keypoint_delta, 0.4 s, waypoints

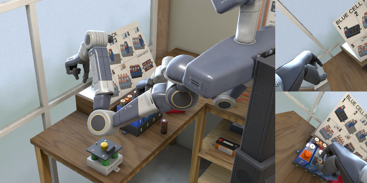R 39 939 1449, 0 100 -1, -80 0 61, 10, tips 17 30 125, 15 65 126, 7 45 70, -10 42 62, -22 41 56. L -223 761 1343, 0 100 0, 78 0 -62, 14, tips 15 -26 125, 15 -67 125, 6 -44 74, -10 -40 66, -22 -39 59. Base. Camera 1085, 1 52 85, 100 -1 0

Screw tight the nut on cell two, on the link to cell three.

R500500500496500503503500497t484505500i516496500m500500500r500500500l500500500 L500500500t500500500i500500500m500500500r500500500l500500499 B500500500
